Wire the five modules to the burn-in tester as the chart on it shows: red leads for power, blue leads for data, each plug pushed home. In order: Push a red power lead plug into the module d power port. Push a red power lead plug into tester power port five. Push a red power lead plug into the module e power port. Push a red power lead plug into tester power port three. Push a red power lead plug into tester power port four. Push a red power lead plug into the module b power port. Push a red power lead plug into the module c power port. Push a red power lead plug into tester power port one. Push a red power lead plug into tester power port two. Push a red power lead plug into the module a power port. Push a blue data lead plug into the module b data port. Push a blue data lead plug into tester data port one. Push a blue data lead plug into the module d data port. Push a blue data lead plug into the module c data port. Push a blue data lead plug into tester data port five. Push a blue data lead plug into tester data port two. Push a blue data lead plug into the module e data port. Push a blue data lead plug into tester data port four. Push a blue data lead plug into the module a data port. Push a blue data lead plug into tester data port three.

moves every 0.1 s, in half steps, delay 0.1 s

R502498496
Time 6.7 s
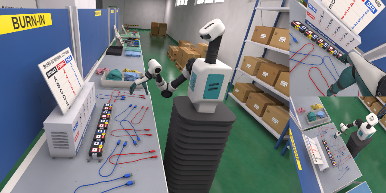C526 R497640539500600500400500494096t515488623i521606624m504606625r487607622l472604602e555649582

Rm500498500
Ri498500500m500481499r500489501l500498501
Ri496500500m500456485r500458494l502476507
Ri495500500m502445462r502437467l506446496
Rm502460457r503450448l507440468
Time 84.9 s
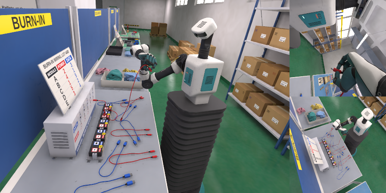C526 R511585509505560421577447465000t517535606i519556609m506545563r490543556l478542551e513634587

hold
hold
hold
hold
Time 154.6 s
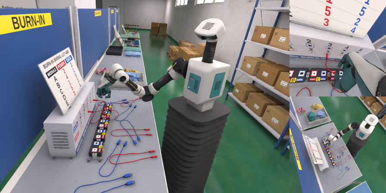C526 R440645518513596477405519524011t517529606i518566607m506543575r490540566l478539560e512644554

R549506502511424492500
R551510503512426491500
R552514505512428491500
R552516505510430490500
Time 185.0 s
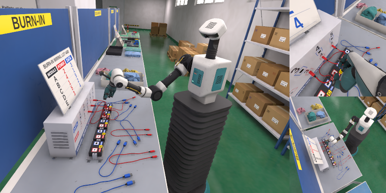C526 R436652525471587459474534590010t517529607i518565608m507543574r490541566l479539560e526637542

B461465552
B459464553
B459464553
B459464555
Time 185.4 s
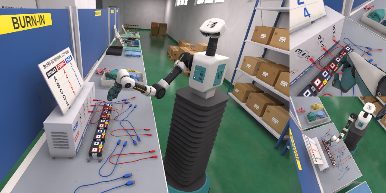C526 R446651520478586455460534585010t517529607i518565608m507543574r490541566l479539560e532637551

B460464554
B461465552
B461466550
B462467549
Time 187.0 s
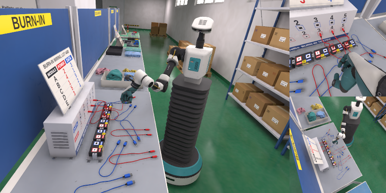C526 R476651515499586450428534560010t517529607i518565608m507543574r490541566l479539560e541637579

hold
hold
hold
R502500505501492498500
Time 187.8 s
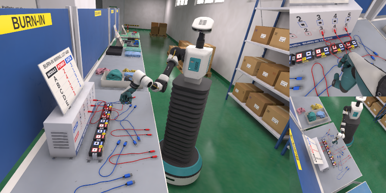C526 R475655516509587452422536551010t517529607i518565608m507543574r490541566l479539560e537639583

R490534535506432485500
R493532542505428487500
R497528546504428489500
R502526551500428491500
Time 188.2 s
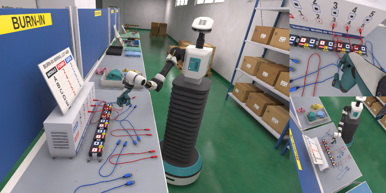C526 R473661523533587463411542519010t517529607i518565608m507543574r490541566l479539560e530641591

R503522554499428493500
R505520557499428493500
R507518558498428495500
R509516562497430494500
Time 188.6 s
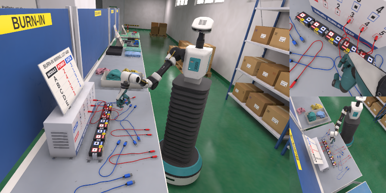C526 R474667535552584488417548471010t517529607i518565608m507543574r490541566l479539560e520642607

R510514565494432494500
R510514569494432494500
R510514569492434493500
R511512572492436493500
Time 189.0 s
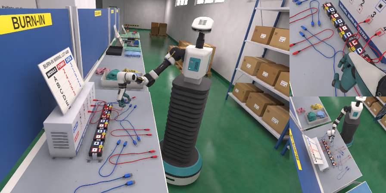C526 R476670547556583509438549439010t517529607i518565608m507543574r490541566l479539560e515641617

R512512575489436494500
R511510576488436493500
R511510576488438493500
R511510581487438491500
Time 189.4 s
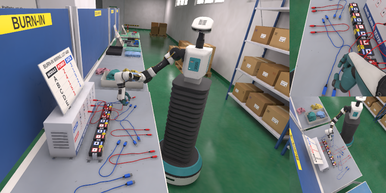C526 R477674564550581529477545414010t517529607i518565608m507543574r490541566l479539560e509637632

R511512581485440490500
R510510583483442489500
R510512585483444489500
R508512589482446488500
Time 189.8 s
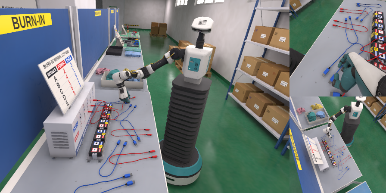C526 R478676581541582540517536408010t517529607i518565608m507543574r490541566l479539560e505631644

R507512591480448487500
R507512592478450486500
R506514594477454483500
R505516596477458483500
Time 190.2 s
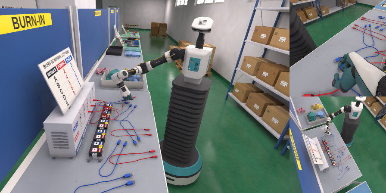C526 R479680599534584542551521416010t517529607i518565608m507543574r490541566l479539560e503624655

R503516591478462486500
R504516580482468488500
R504514564485476490500
R503512540492486493500
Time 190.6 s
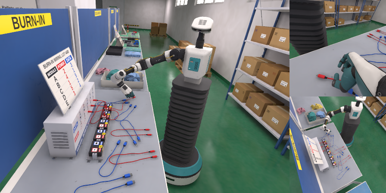C526 R479684615533586538571504429010t517529607i518565608m507543574r490541566l479539560e502619661

R503510520497492496500
hold
R503500499
hold
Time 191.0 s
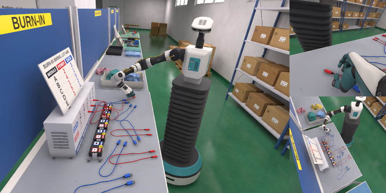C526 R479686619534587537574500433010t517529607i518565608m507543574r490541566l479539560e503620661

hold
hold
R508500507
R512504511
R520510518
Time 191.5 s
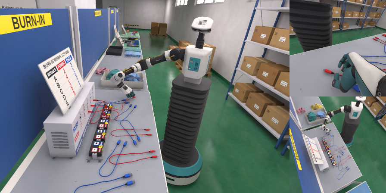C526 R480686620534586538574500433010t517529607i518565608m507543574r490541566l479539560e503620662

R524516522
R524520522
R521522520
R516522513499502502500
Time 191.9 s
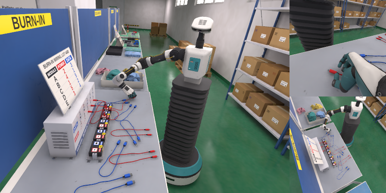C526 R484690624533586538574500433010t517529607i518565608m507543574r490541566l479539560e504617666

R511520508
R507514504
R504510500
R503508499
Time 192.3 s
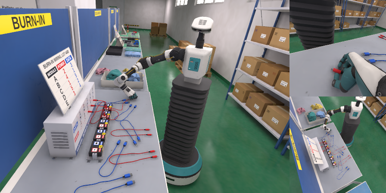C526 R485694626533587537574500433010t517529607i518565608m507543574r490541566l479539560e505618667

R503508499t500505500i500495500
R503506499
R503506499i500495500
R502506501500500500500i500496500
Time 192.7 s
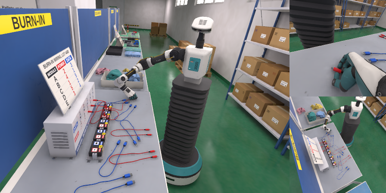C526 R485695626533587537574500433005t519533606i518561607m507543574r490540566l479539560e505621666

Ri501496501
Rt499502500i501496501
Rt499498500i500501501
Rt499506497i500495497m500500499r500500499l500500499
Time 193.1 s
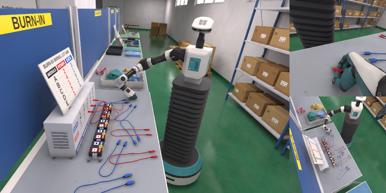C526 R485696626533587537574500433002t519534606i519558607m507543574r490541566l479539560e505621666

Rt500513494i502489494m500500497r500500497l501500497
Rt501517492i503485492m500500497
Rm500500497r500500497l501501497
Ri501485492m500500497r500500497l501501497
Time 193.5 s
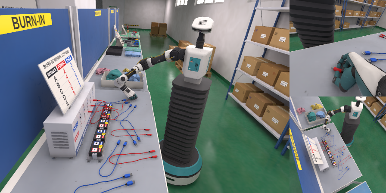C526 R485696626533587537574500433000t519536605i520556606m507543571r490540563l479539557e505621666

R503500499t501516492m500500497
R503492499m500500497r500500497l500500498
R503478499t501516491m500500497l500500498
R503460499i503485491m500500497r500501497l500500498
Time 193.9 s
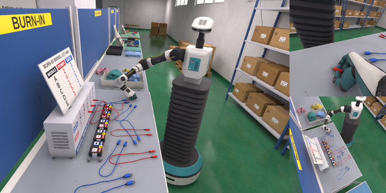C526 R485695626533587537574500433000t519536606i519556607m507543567r490540560l479540554e505619667

R500444491t501513493i502488493m500500497r500501497l500501498
R497434476t500508496i501492496m500500497l500501498
R490438451494500506500t500507497i501493497m500501498r500501498
R483452427487502516500l500501499
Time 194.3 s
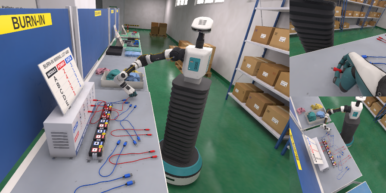C526 R484685623533587537574501433000t518536606i519556607m507543563r490541557l478541551e501609667

R479466409479506522500m500502499r499502499
R478474399476506528500
R476478394474506531500t501510495i502491495
R476482394474506531500t501511494i502489494
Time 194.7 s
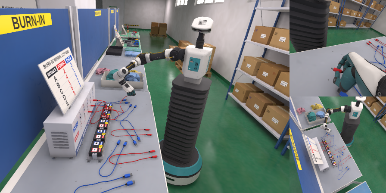C526 R480679605519595524572503431001t518535606i519556608m507545562r490543556l478542551e500609665

R474482393472506530500t502513493i503488493
R476482394472506530500t502515492i503487491
R478478394473506533500t502516490i503485490
R478476394473506533500t502517490
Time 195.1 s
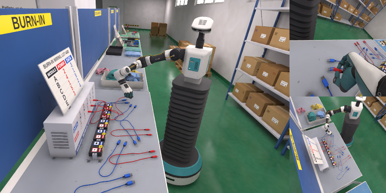C526 R474677586503600508569504428000t518536606i519556607m507546562r489543556l478542551e501616661

R479472397473506533500i503485490
R482470404471506532500
R485470419474506531500
R490470435476506528500
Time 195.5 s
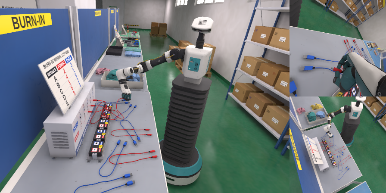C526 R469672565481598490565504424000t518536606i519556607m507546562r489543556l478542551e503626653

R495474454480504523500
R500480475486502517500t502515491i502486491
R502488488492502511500t502511494i502490494
Rt501507496i501493496
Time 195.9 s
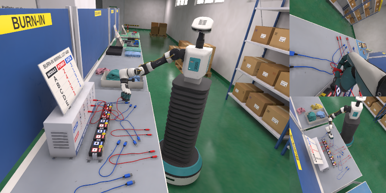C526 R467667555466591478562504422000t518536606i519556607m507546562r489543556l478542551e505630651

R503496499i499493496
hold
hold
hold
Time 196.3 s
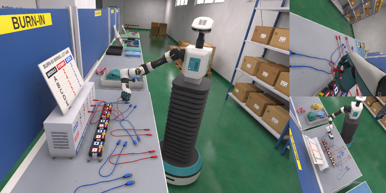C526 R467666554464590477561504421001t518535606i519556607m507546562r489543556l478542551e506630652

B501501499
B505505495
B511511490
B518518485
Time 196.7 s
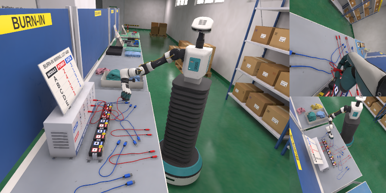C526 R467666555464590477561504421001t518535606i519556607m507546562r489543556l478542551e506630651

B524524480
B529528476
B535533471
B539538467
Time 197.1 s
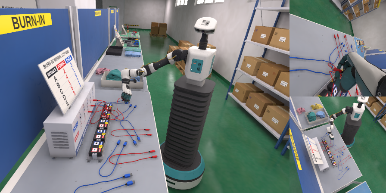C526 R468666549462590479556504417001t518535606i519556607m507546562r489543556l478542551e515630642

R499500497500500500500 B543541464
B547544460
B550547458
B552549457
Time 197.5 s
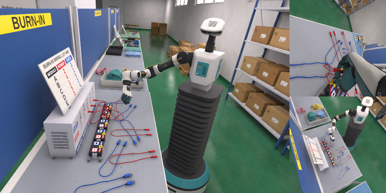C526 R469666543460590482548504412001t518535606i519556607m507546562r489543556l478542551e523630632

B552549456
B553549455
B553549456
B552549457
